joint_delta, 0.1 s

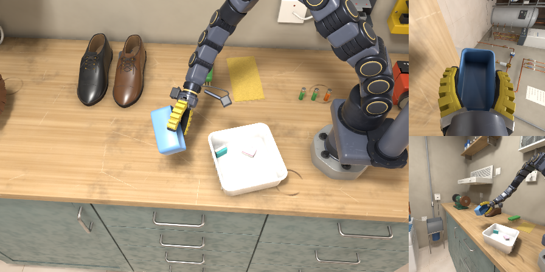R joints 7 17 19 24 47 19 -49, 450 53 170, 28 84 -47, 21 42 88, 56. Camera 349 567 889, 4 -57 -82, -100 -7 0

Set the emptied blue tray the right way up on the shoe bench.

R473497478496599470739490
